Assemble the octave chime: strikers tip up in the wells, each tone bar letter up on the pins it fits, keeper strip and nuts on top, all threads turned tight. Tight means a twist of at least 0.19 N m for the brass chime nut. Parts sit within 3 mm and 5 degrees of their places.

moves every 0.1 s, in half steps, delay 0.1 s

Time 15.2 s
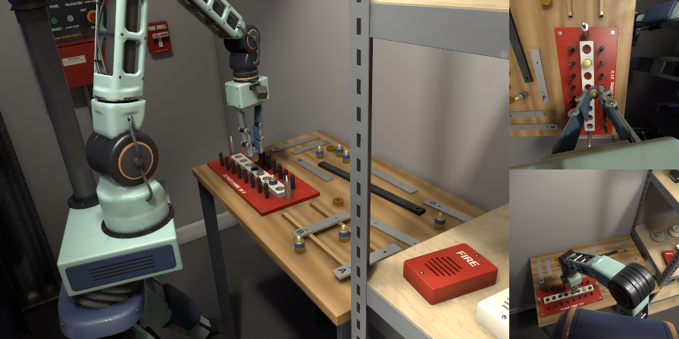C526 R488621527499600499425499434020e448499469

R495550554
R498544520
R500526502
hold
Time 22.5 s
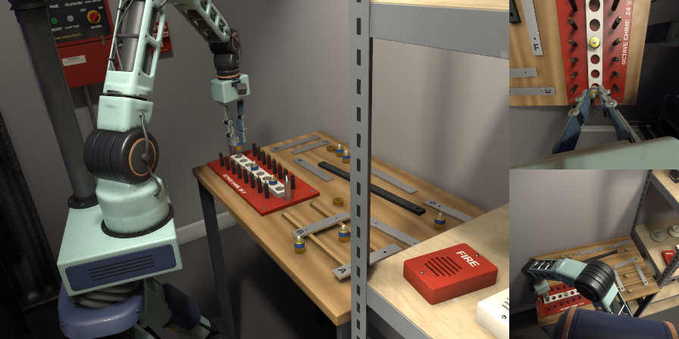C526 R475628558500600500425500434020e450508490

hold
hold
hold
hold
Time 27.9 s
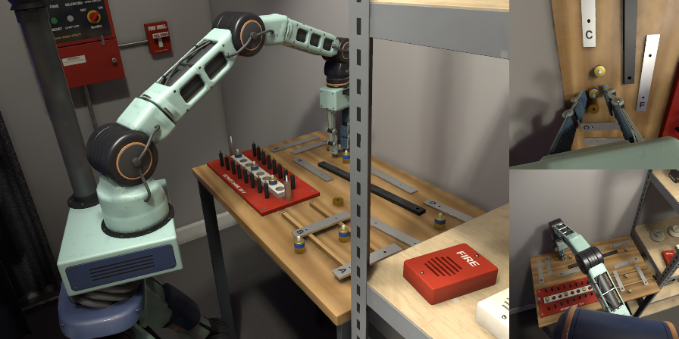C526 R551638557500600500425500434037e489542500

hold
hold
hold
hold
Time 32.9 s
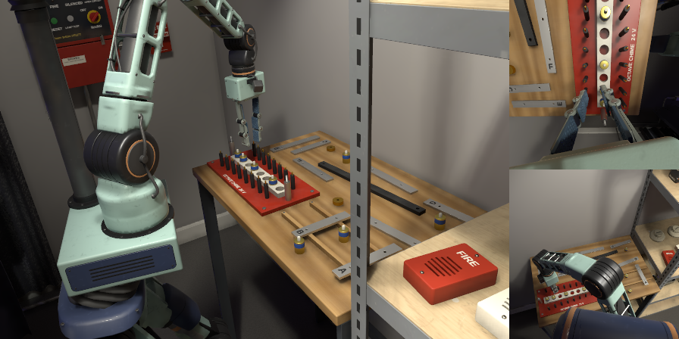C526 R492621549500600500425500434030e456507484

R604502492
R606500492
R606500492e558532507
R608500492
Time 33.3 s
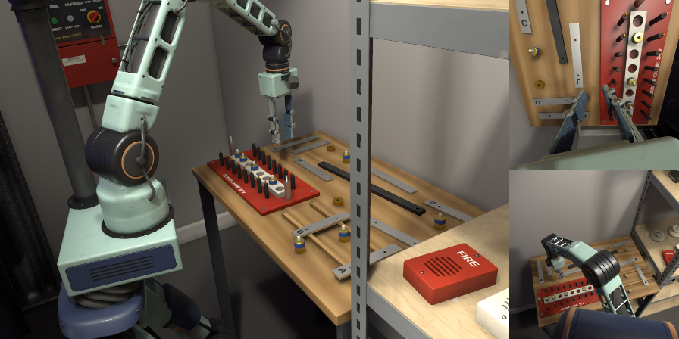C526 R515622548500600500425499434037e467513487

R604502492
R604502494
R606502492
R598512492
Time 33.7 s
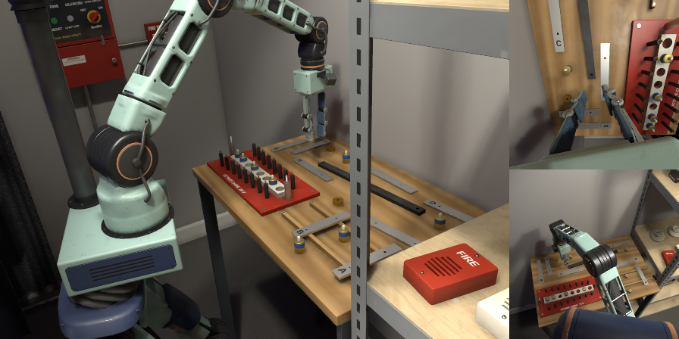C526 R538622546499600500425499434037e480524490

R586524494
R552534497
R520534500
R504520502
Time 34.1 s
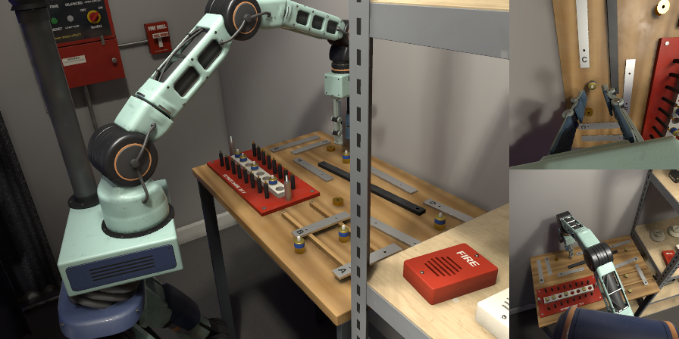C526 R553627545499600500425499434037e488533491

hold
R500500500
hold
R500502500
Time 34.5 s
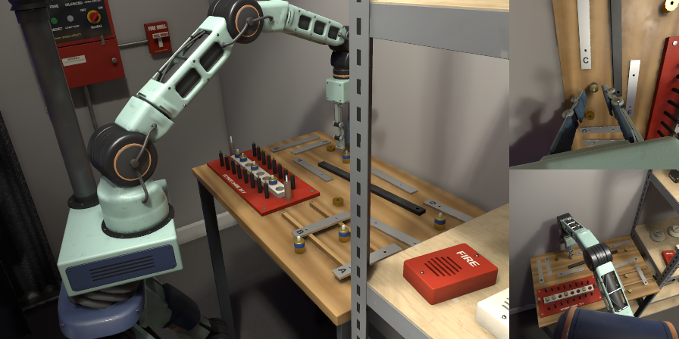C526 R554629545500600500425500434037e488534492

R500514502
R500526502
R500534500
R500534500
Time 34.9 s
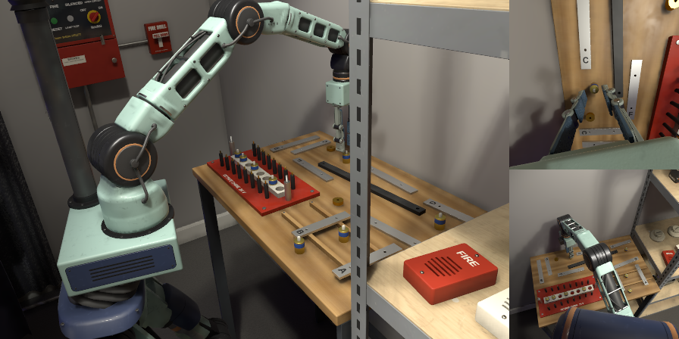C526 R554633545500600500425500434037e489535493

R500526500
R498518500
R500508500
hold
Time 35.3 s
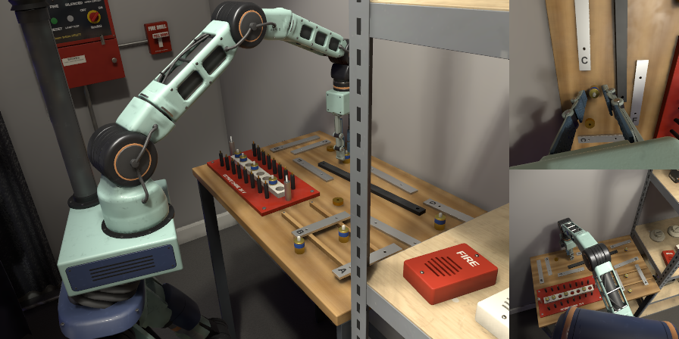C526 R554638545500600500425500434037e490537493

hold
R500500500500500500475
hold
hold
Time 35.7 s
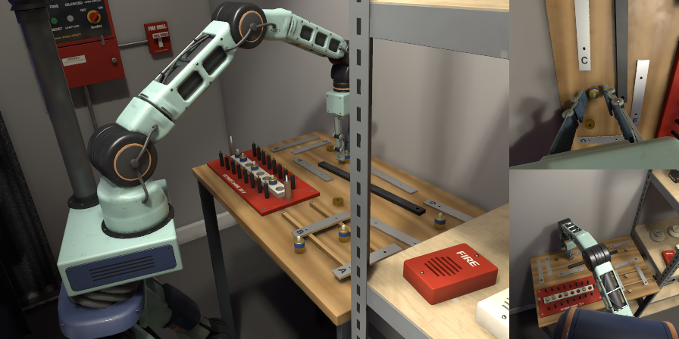C526 R554638545500600500425500434033e490537493

hold
hold
hold
R500496500
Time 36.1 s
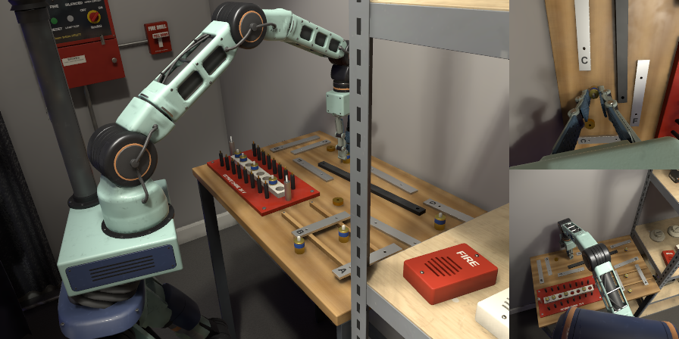C526 R554638545500600500425500434020e490537493

R500478500
R498454500
R484428498
R464416497
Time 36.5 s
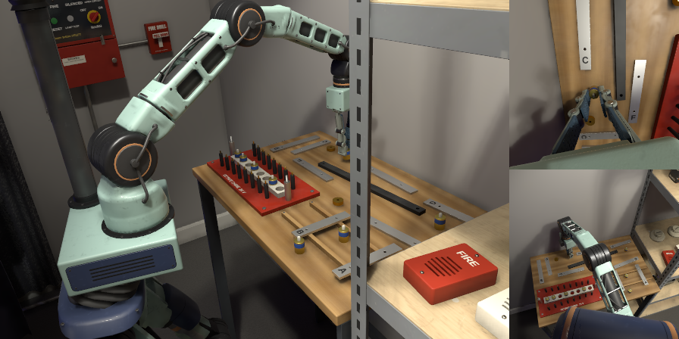C526 R553631545500600500425500434020e488532492

R434428497
R410456496
R398480498
R392492496
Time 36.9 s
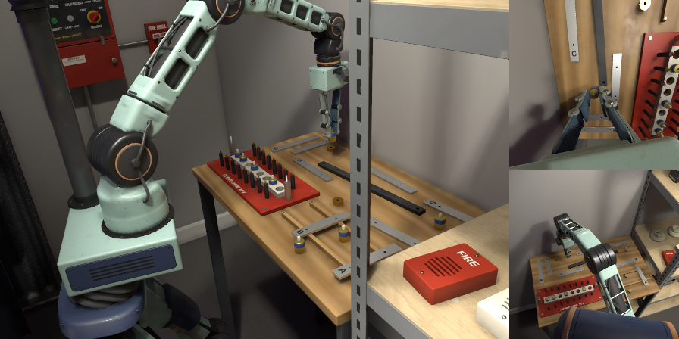C526 R541619545501600500425501434020e478521488

R392500496
R394500496
R394500496
R390500496
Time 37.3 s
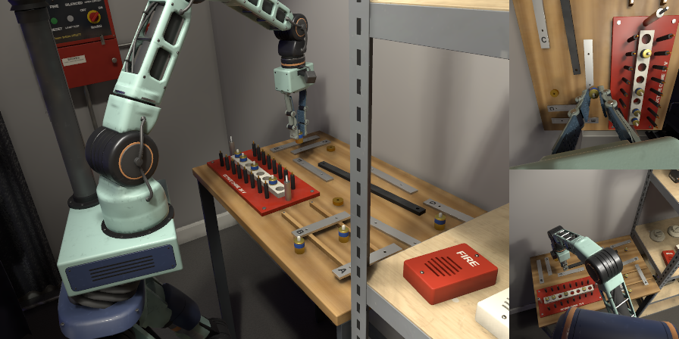C526 R514618543501600500425501434020e461508482

R394504496500500502500
R396510496
R408528498
R424544498
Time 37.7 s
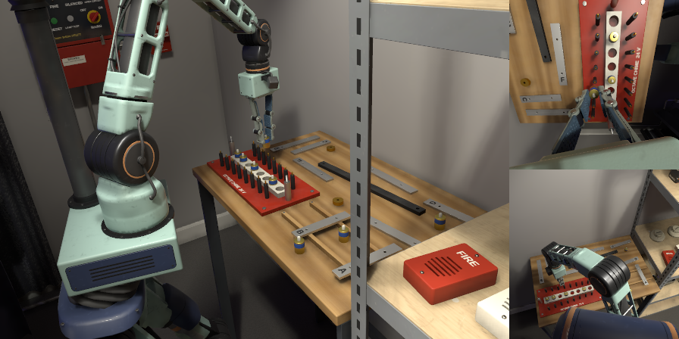C526 R491620542501600501425501434020e451503479

R456548499
R482540500
R498522500
R500506500
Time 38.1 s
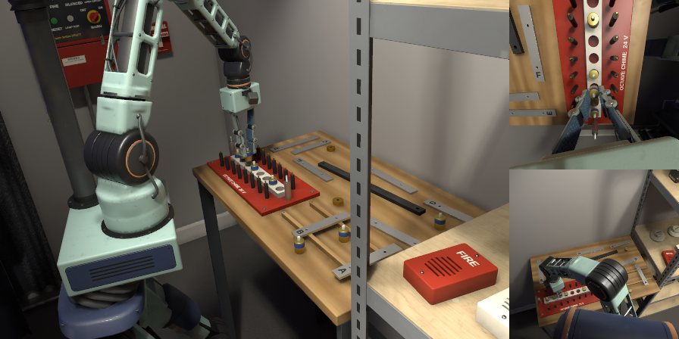C526 R483629542500600500425500434020e451504481

hold
hold
R500504500
R500508500
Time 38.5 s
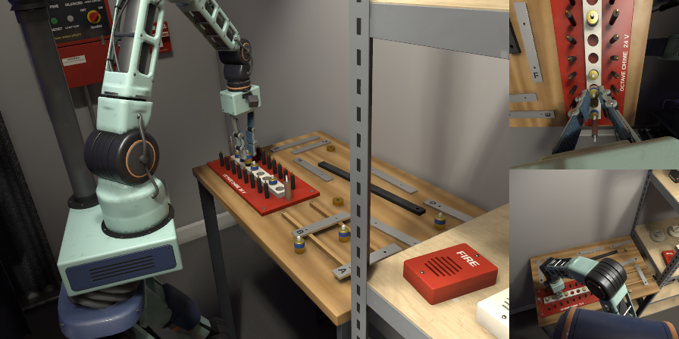C526 R483630542500600500425500434020e451504482

R500508500
R500508500
R500512500
R500514500
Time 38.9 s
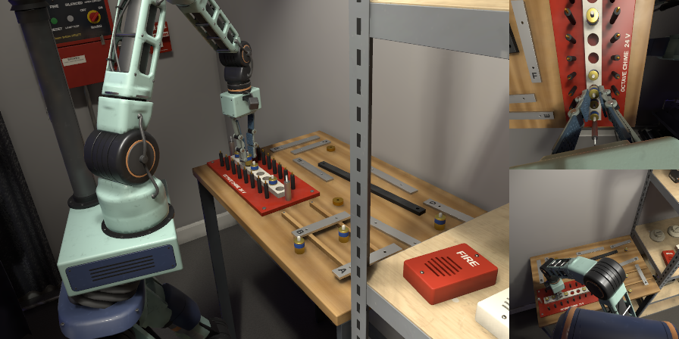C526 R483632542500600500425500434020e452505483

R500510500
hold
hold
hold
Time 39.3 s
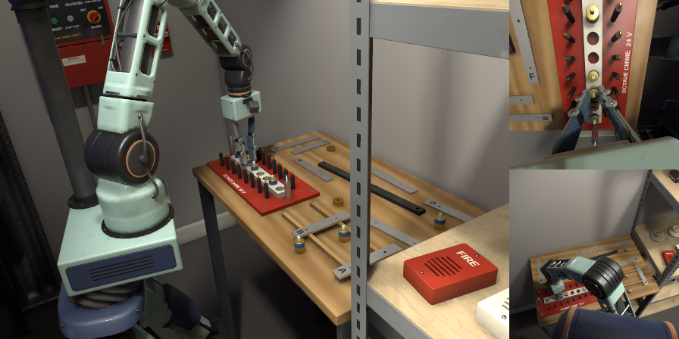C526 R483633542500600500425500434020e452505483

R500506500
R500512500500500500510
R500510500500500500509
hold
hold
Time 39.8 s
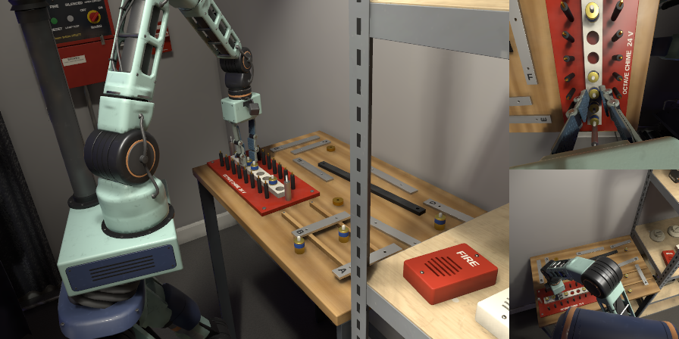C526 R483635542500600500425500434030e453506484

R500496500
R500474500
R502450496500502500500
R507428474
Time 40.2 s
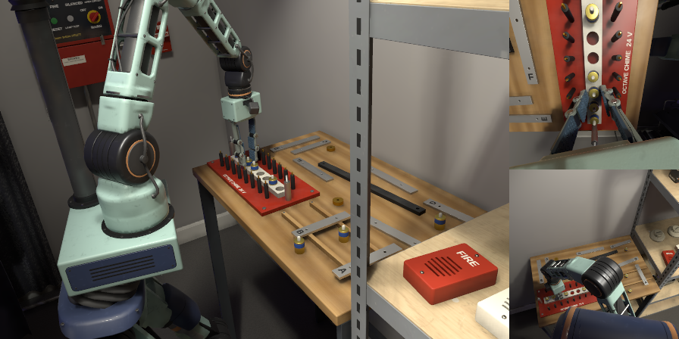C526 R483631542500600500425500434030e451504481

R515422448500502500500
R522442420500504500500
R526468403500506500508
R530488393498506502500
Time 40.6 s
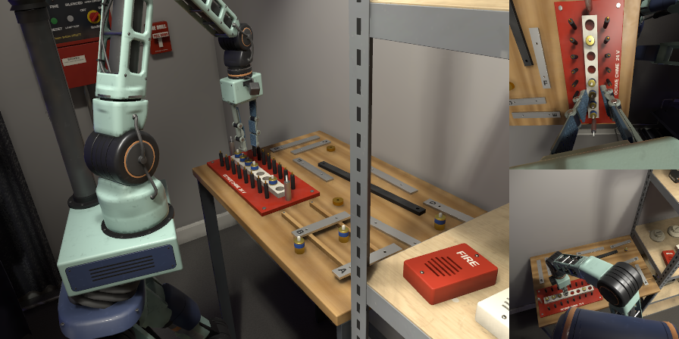C526 R487618529500600501423501436030e444498466

R530496391498506502500
R530500393498508500500
R530500389498508500500
R530500389498506500500
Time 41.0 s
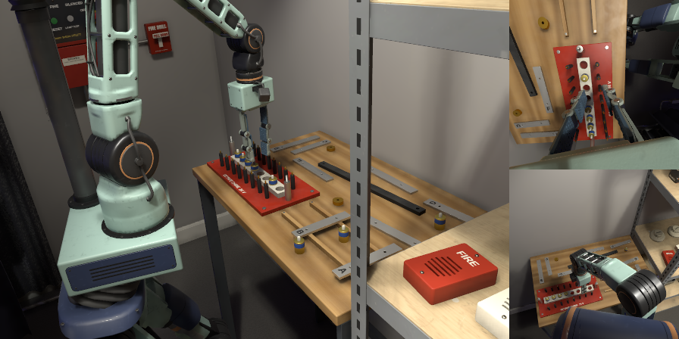C526 R493616505500600501420501440038e439495456

R532502391498506500500
R532502391498506500500
R532500389498506500500
R530500389498506500500
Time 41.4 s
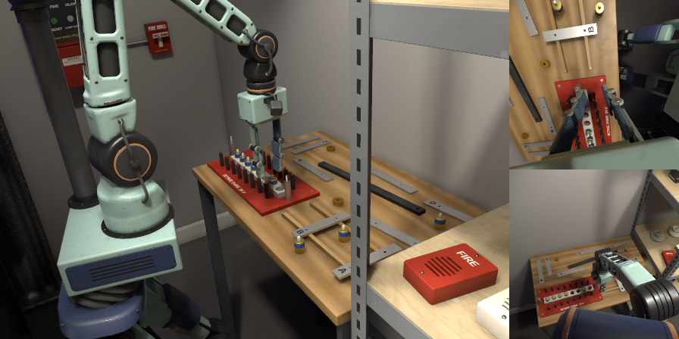C526 R500617481500600501417500444038e436495450

R530500393498506500500
R530504393498508500500
R530512393496508500500
R528530403
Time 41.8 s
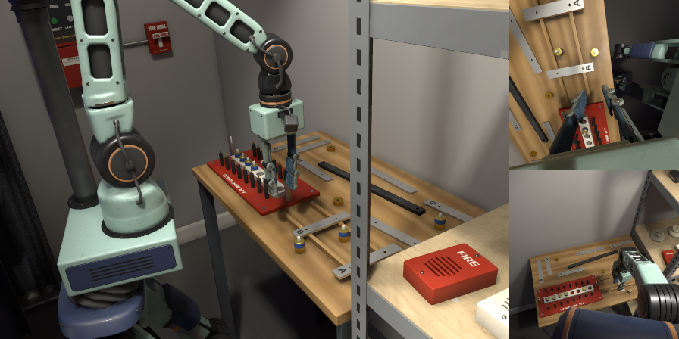C526 R507617457499600502414500448038e438495448

R526548421498502498500
R517554450498502500500
R506546478498502500500
R502526496
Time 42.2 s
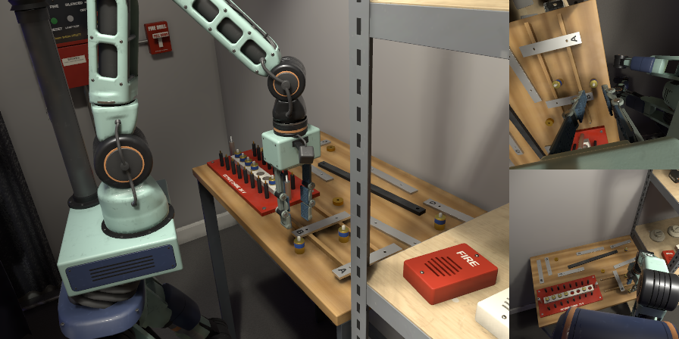C526 R511627443499600501413500450038e449497450

hold
hold
hold
hold
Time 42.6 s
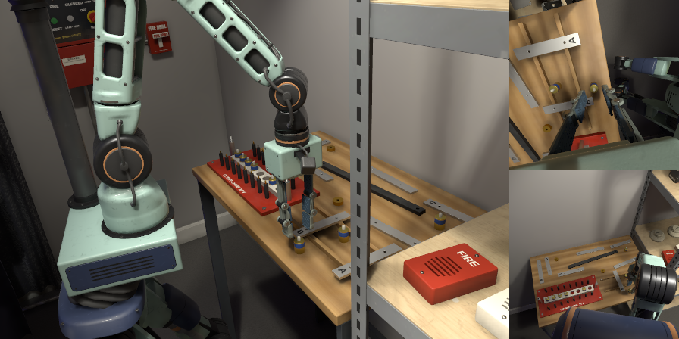C526 R511629443500600501413500450038e450497450

R500514500
R500528500
R500534500
R500532500
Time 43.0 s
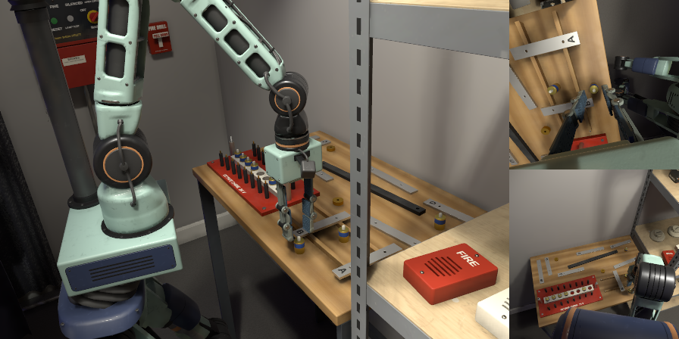C526 R511633443500600501413500450038e454498451

R500526500
R500518500
R500508500
hold
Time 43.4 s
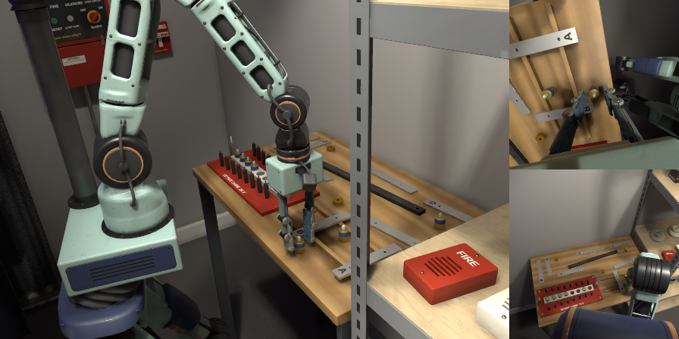C526 R511638443500600501413500450038e458499452

hold
R500500500500500500475
hold
hold
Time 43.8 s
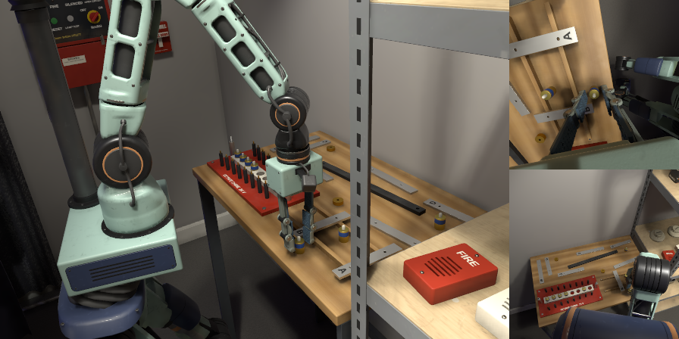C526 R511638443500600501413500450024e458499452

hold
hold
hold
R500496500
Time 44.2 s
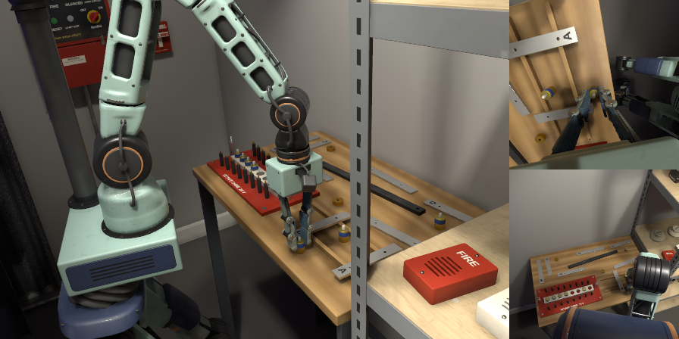C526 R511638443500600501413500450020e458499452

R500476500
R500452502
R496428518
R491416538
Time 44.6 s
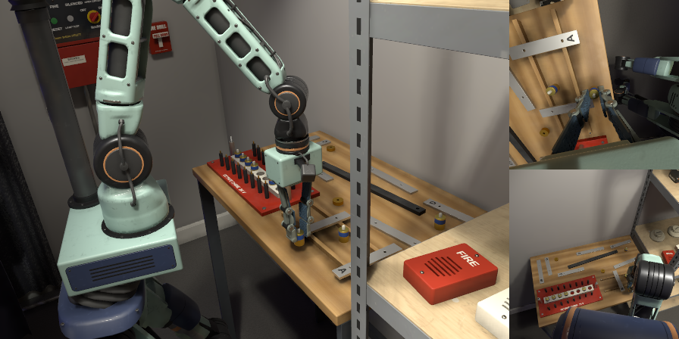C526 R511629444500600501413500450020e449497450

R485432566
R480460590500500500500
R478482606
R474494609
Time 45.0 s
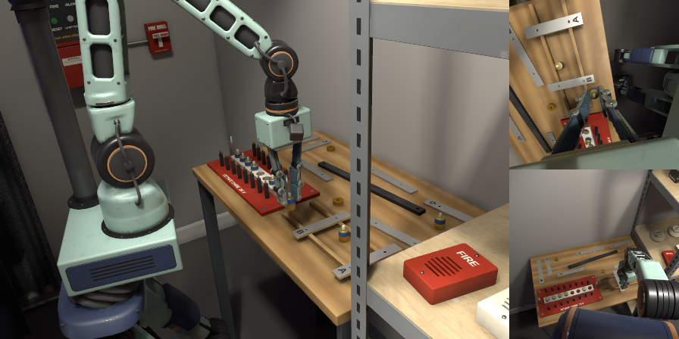C526 R508618459500600500413500450020e439495448

R474500607
R476500610
R476500610
R474500609
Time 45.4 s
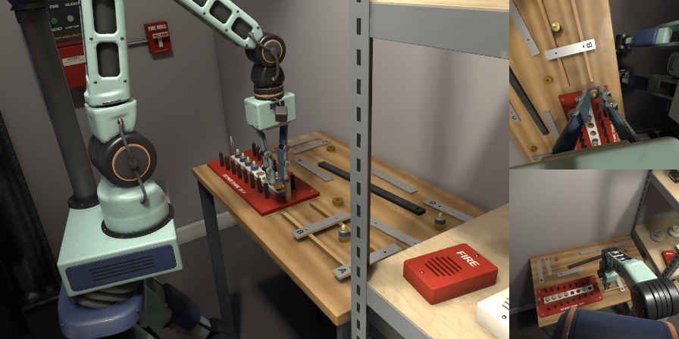C526 R501618485500600499413500450020e439495453

R476500610
R476502608
R476504606
R476510606
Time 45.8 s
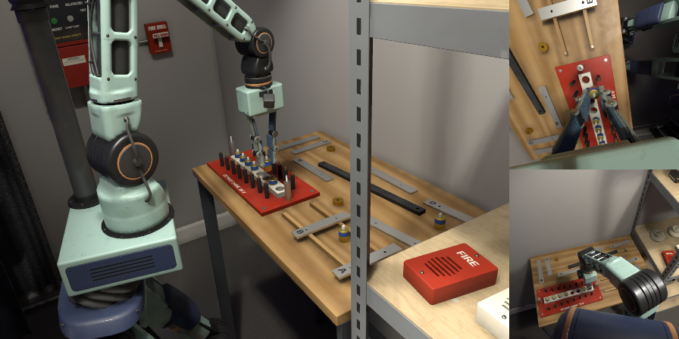C526 R496618509500600499413500450020e444497461

R478528596
R482544580
R489548546
R496542518
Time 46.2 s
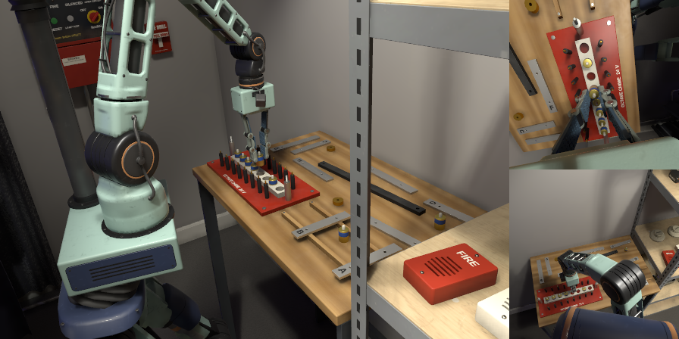C526 R491626526500600499413499450020e450500472

R500526500
hold
hold
hold
